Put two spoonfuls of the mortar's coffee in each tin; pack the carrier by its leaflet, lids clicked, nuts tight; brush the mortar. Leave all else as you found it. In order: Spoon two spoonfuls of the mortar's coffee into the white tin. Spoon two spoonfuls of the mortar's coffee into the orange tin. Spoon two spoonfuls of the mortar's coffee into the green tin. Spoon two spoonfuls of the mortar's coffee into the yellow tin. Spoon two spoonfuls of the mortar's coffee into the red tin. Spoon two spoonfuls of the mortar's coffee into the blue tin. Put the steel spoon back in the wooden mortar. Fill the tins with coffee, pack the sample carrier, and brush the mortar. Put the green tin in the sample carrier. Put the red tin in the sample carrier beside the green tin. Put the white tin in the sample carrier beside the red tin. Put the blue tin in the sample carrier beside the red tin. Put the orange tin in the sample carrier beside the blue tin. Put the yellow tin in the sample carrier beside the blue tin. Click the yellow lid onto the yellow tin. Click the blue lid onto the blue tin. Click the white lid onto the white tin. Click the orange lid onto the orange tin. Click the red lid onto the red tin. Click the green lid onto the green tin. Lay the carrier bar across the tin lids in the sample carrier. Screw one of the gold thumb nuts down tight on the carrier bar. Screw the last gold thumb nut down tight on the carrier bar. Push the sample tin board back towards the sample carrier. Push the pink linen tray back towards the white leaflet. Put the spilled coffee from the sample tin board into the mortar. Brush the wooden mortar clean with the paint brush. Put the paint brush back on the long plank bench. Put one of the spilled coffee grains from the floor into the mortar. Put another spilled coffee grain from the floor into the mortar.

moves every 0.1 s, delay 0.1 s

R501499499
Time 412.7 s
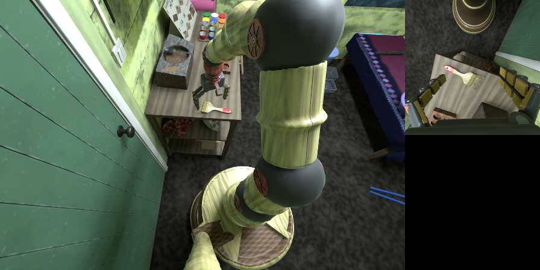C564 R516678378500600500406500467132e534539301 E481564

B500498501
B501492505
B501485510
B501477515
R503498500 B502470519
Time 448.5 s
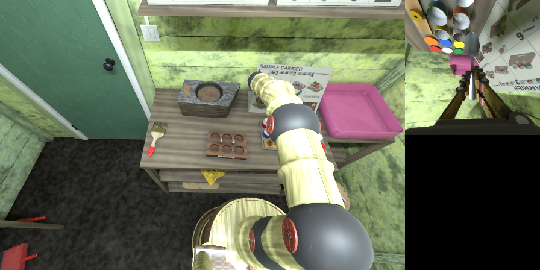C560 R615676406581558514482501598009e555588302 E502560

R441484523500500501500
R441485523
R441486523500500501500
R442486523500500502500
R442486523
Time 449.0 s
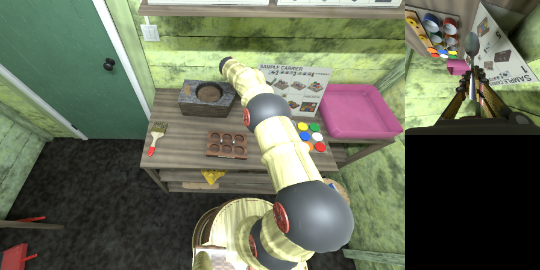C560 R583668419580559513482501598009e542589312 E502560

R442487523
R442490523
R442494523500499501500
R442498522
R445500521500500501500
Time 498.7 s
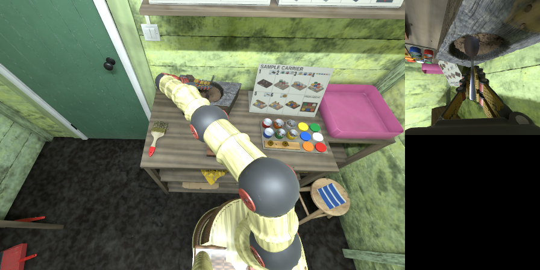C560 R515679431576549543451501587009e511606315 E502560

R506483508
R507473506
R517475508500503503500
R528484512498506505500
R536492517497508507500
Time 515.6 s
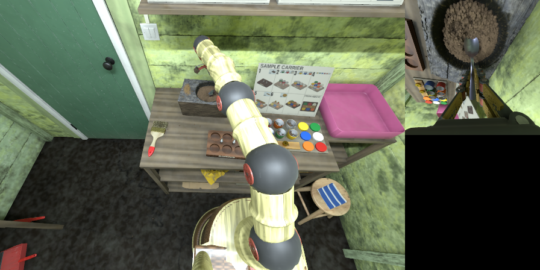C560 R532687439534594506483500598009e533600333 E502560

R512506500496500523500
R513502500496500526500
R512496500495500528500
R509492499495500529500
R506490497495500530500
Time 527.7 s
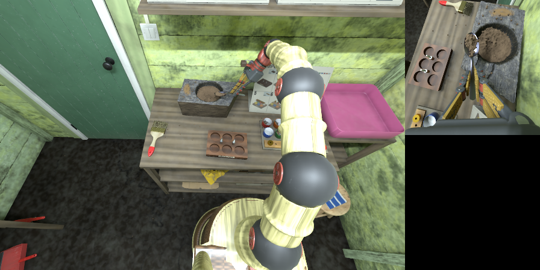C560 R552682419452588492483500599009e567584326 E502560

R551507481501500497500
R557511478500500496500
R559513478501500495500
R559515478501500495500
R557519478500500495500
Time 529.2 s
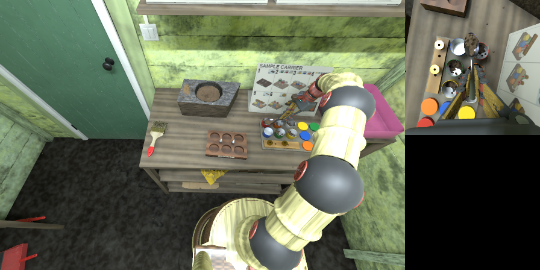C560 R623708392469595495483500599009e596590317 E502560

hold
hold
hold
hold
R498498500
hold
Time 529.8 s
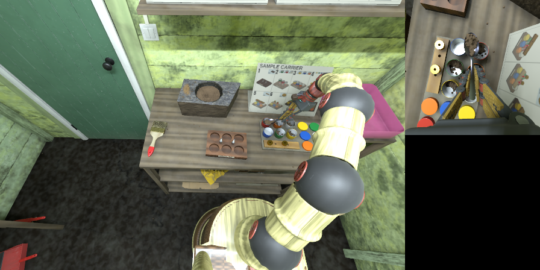C560 R623708393469595495483500599009e596591317 E502560

hold
hold
R501498493500500499500
R503498486500500497500
R505498480501500495500
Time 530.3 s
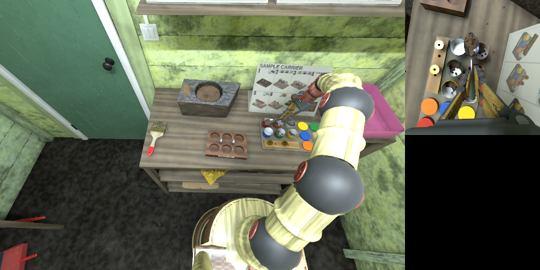C560 R623708391470595495483500599009e596589315 E502560

R506499477501500493500
R504498481502499490500
R500497487502499487500
R496495493502500484500
R493494497502500482500
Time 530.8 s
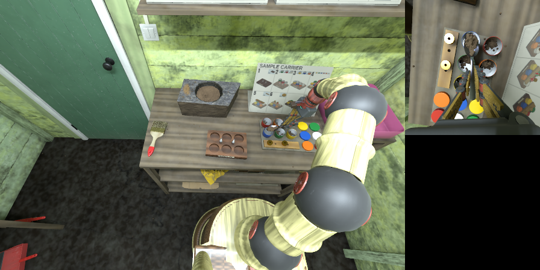C560 R625708383488599498483499598009e588579308 E502560

R492492498503500482500
R491490498503500482500
R491489498503500482500
R490488498503500482500
R489488498503501483500
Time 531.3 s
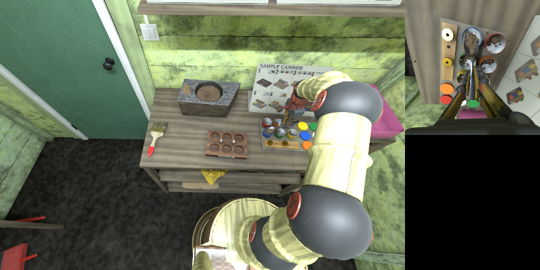C560 R622704382521598504482500598009e574572301 E502560

R488488497503501483500
R488488497502500483500
R488488497502500483500
R489489498503500484500
R489490498503500484500
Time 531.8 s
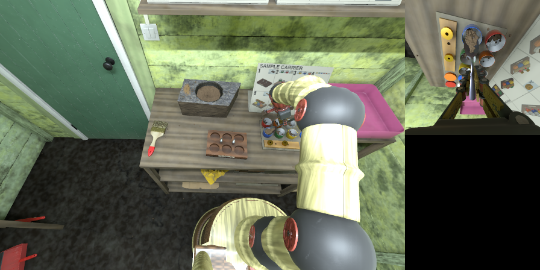C560 R617699381548587508483500599009e564571297 E502560

R490489497503500485500
R490488497502500486500
R491488497502500488500
R493489498502500490500
R494490498502500491500
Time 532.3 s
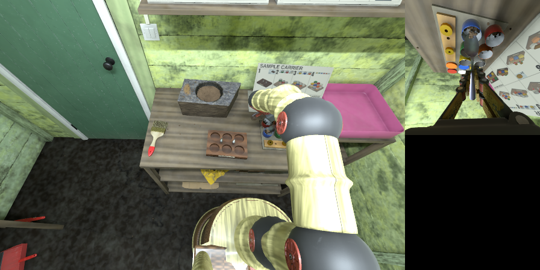C560 R611693381571569513482500598009e555575293 E502560

R495490498501501493500
R497494498500501496500
R499498499500500498500
R501499499
Re501506497
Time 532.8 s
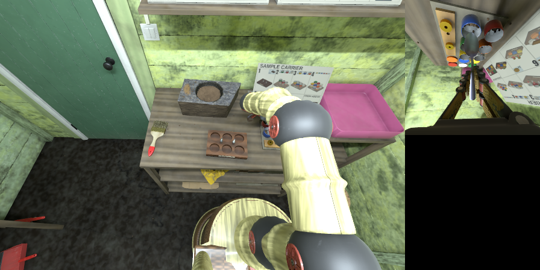C560 R609690380577562513483500599009e553576293 E502560

R501498498
hold
hold
hold
R502499499
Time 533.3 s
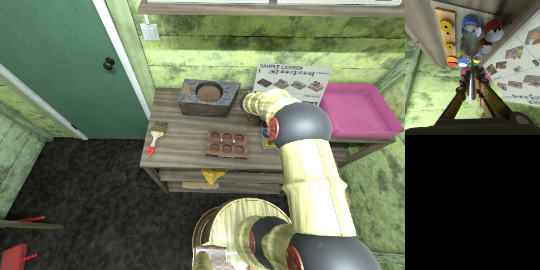C560 R609690380577562513483500599009e553577293 E502560

hold
hold
R501499499
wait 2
R500490499
R498480500
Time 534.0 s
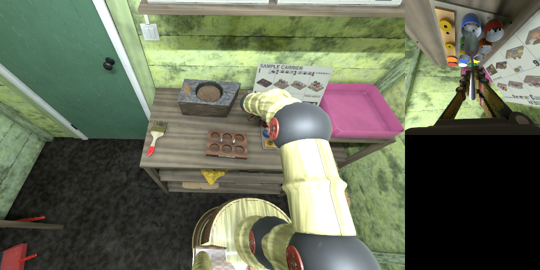C560 R609690380577562513483500599009e553577293 E502560

R488472505500499500500
R475469513500499499500
R460472521500499498500
R451477527501498498500
R447478530501497497500
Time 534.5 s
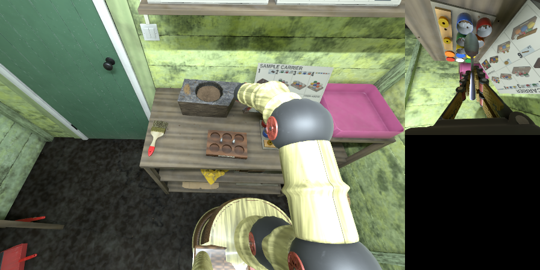C560 R596676388578561515481500598009e547572293 E502560

R446478529501497497500
R447479528501497498500
R448481528501497498500
R447484529501497498500
R447487530501497498500
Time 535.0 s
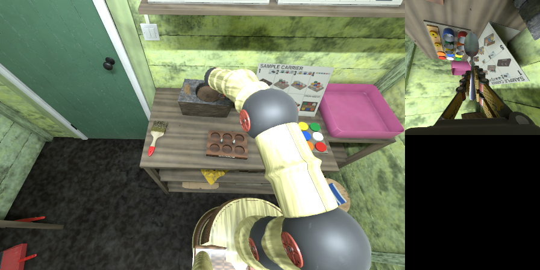C560 R567666404580557520476500597009e534576303 E502560

R447490530501497498500
R446493529501497497500
R446496529501497497500
R446499529502496497500
R447501529502496498500
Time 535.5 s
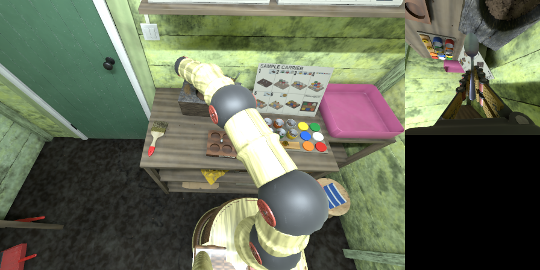C560 R537662421582553523472501596009e518588316 E502560

R449502528501497498500
R454502525501497498500
R460502522502497498500
R465502519502497498500
R474507514
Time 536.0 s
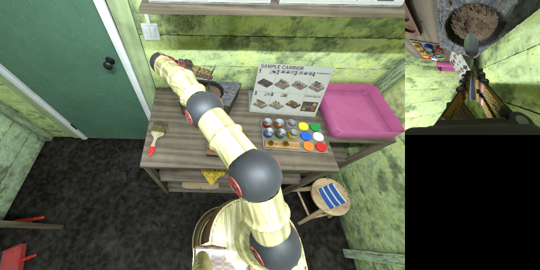C560 R511664435583549528468500595009e503608326 E502560

R484514509501498499500
R496516504
R504514500
R509511497
R510510496
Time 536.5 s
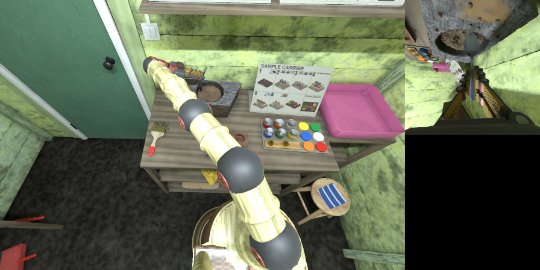C560 R505672439583547530466500594009e501616329 E502560

R510510497
R511510497
R512506496
R513501496
R514495496
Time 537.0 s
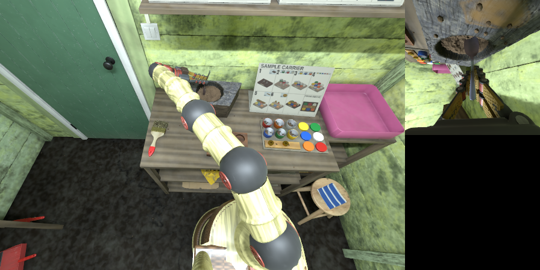C560 R510678438583548530466500594009e504614328 E502560

R514491496
R511480497
R505471498
R489472500
R474480502
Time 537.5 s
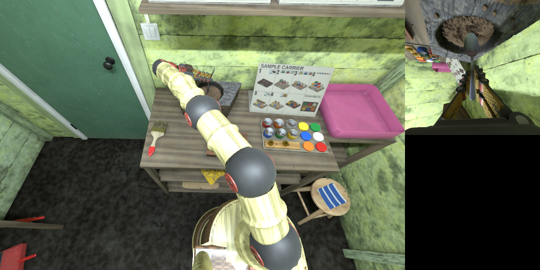C560 R514669437582548530466500594009e505607327 E502560

R473494503
R481506502
R494513500
R503513498
R508511497
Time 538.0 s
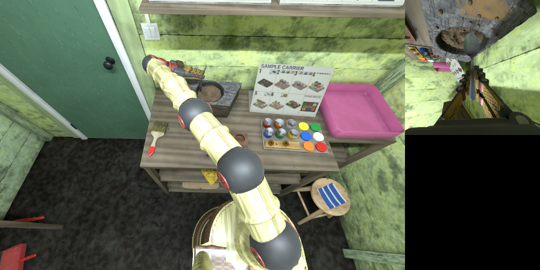C560 R505670439583548530466500594009e501615329 E502560

R510510496
R510510497
R510509497
R511506496
R513502496
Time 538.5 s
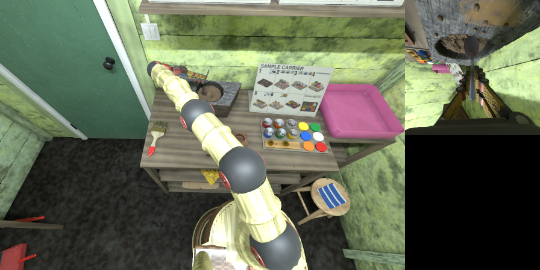C560 R508677438583548530466500594009e502615329 E502560

R515498496
R515493496
R512481497
R512473497
R521476501499500503500
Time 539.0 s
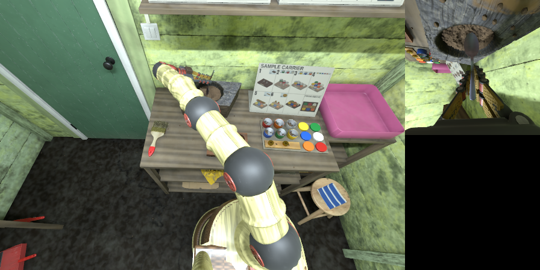C560 R515673437583548530466500594009e507607326 E502560

R532486506497500506500
R541493510497500508500
R542497511497500508500
R532501507
R518505503501500500500
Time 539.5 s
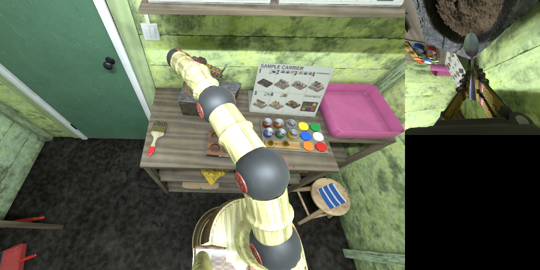C560 R532668441577557528466501594009e517599327 E502560

R504507498501500498500
R494506495
R491504495
R492504495
R492504495
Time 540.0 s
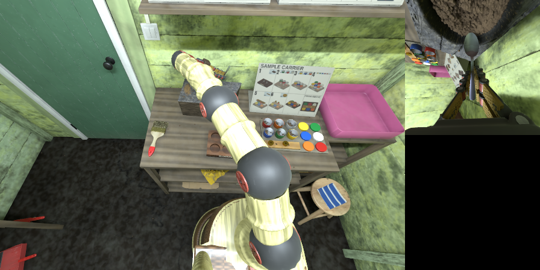C560 R533673441577557528466500594009e517601328 E502560

R491504494
R491504494
R491505495
R494505496499500503500
R498506498498500507500
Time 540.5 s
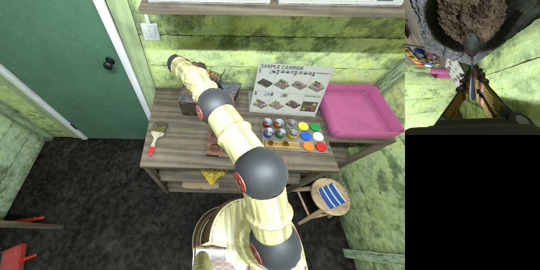C560 R528676439577557528466501594009e515603328 E502560

R506508500495500515500
R513512502491500523500
R515513503490500528500
R513513503491500528500
R505509501494500521500
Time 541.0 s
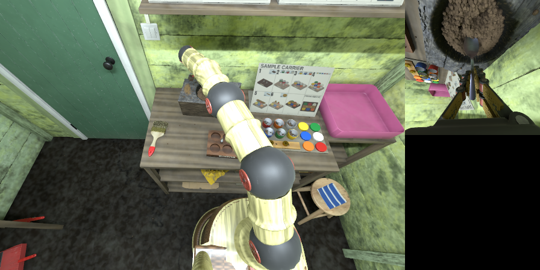C560 R532683441552583518466501594009e527596330 E502560

R498505499496500512500
R496501498498500505500
R499499498e501515503
R501498498500500501500
R502497498
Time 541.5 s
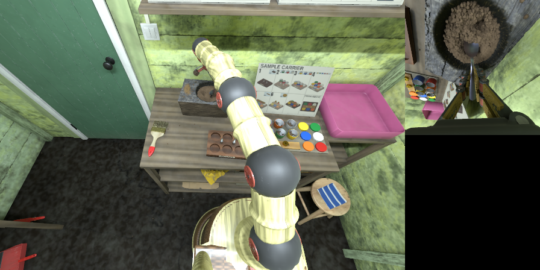C560 R531686441538591514466500594009e530596331 E502560

hold
R501502498498500505500
R501506498496500511500
R505506500494500518500
R509503502492500523500
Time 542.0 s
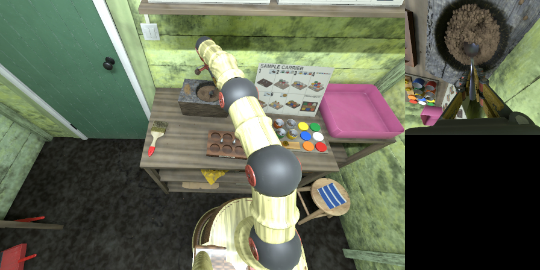C560 R531688440528596509466501594009e535597333 E502560

R511498503491499526500
R511494504491498527500
R509492503491497526500
R506492501491497524500
R503493500492497521500e525550527
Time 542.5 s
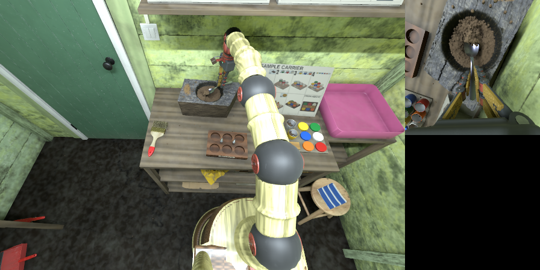C560 R535688443482598493463500593009e551607344 E502560

R502493498494497516500e518544519
R501495495496498511500
R501493494497499508500
R501495494496500507500
R501495495496500507500
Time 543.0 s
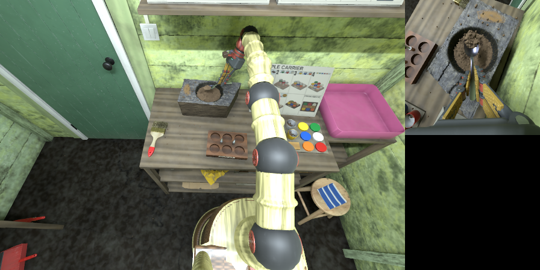C560 R536685442460590483460500592009e558619349 E502560

R501496495497499508500
R501495493497499508500
R502494488496499509500
R504492481495498511500
R506492480496499510500
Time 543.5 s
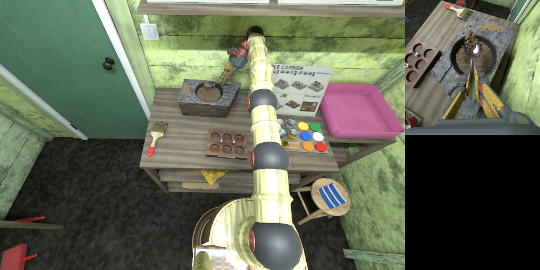C560 R536683441448582476458500591009e563631352 E502560

R507494482499500504500
R506496481501500498500
R506494480503500495500
R506495484503500494500
R508496486502500494500
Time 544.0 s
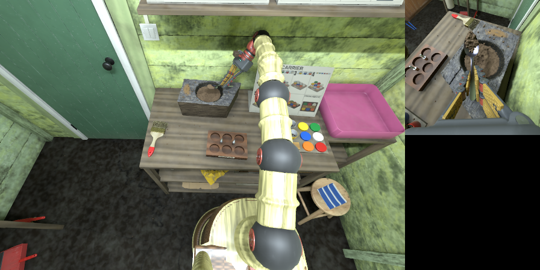C560 R539682434445580475458499591009e564608346 E502560

R509497485502500494500
R507497488502500496500
hold
hold
hold
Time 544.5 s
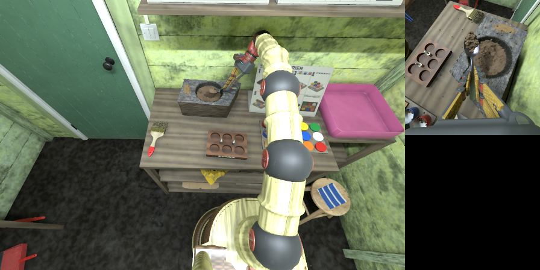C560 R542681429451585478458500591009e563599342 E502560

R502498498
R506497497501500499500
R511497497501500498500
R518497496502500496500
R522497497502500495500
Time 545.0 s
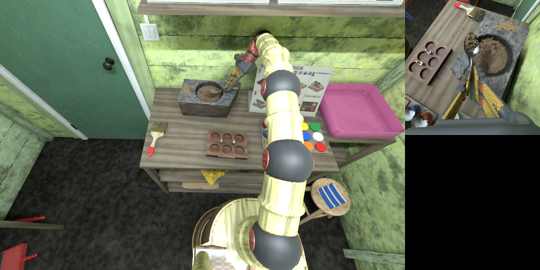C560 R544681429453585478458500591009e564598341 E502560

R520496497502500496500
R514497497501500497500
R507498498
hold
hold
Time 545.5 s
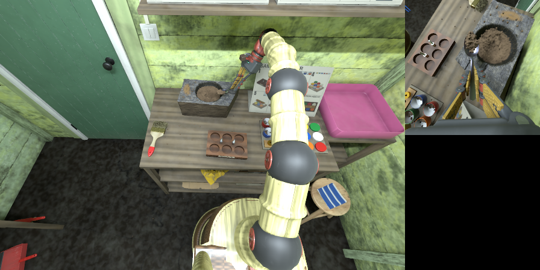C560 R552681428458589480458500591009e566595339 E502560

hold
hold
hold
R500497498
R500497497
hold
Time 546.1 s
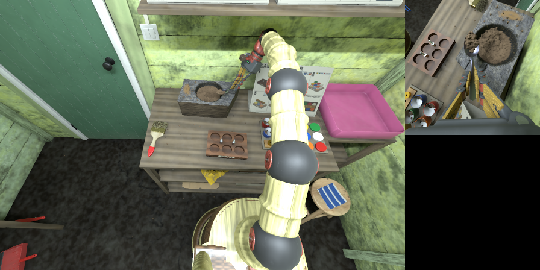C560 R552680428458589480458500591009e566595339 E502560

hold
hold
R506500496
R514502491501501500500
R527504484501502499500
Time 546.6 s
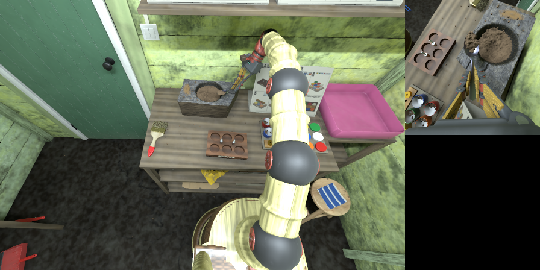C560 R554681427458589480458500591009e566594339 E502560

R538506478501503498500
R548509474501503498500
R554512471500503497500
R556513470500504497500
R556513469500504497500
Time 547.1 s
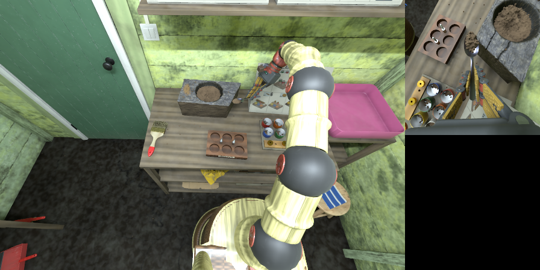C560 R577687414460590484463500593009e576587331 E502560

R555512469501503497500
R555512469501503497500
R555512469500504497500
R555512469500504497500
R555512470501503496500
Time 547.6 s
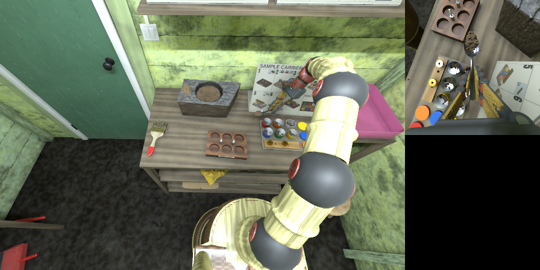C560 R611696396463592489471500596009e592583320 E502560

R555512470501503496500
R554512469500504497500
R554513469500504497500
R554512470501504496500
R553511470501503496500
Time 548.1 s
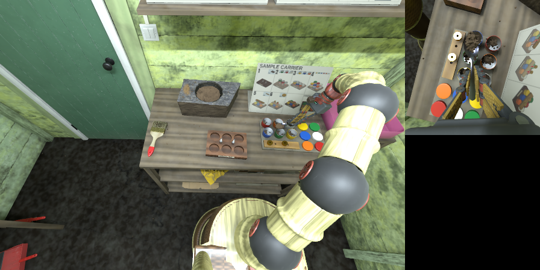C560 R641703380467594493478500598009e606586312 E502560

R548511472500503497500
R541509477500503497500
R529505484
R516502490500501498500
R506499496
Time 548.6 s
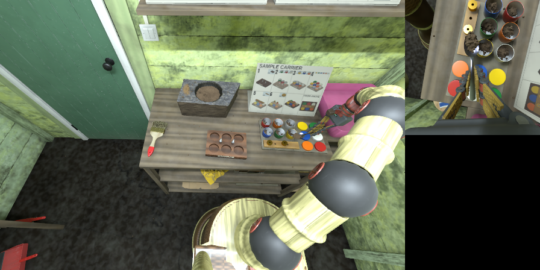C560 R660709369470595495482500598009e615590308 E502560

R501498499
hold
Re500509500
hold
hold
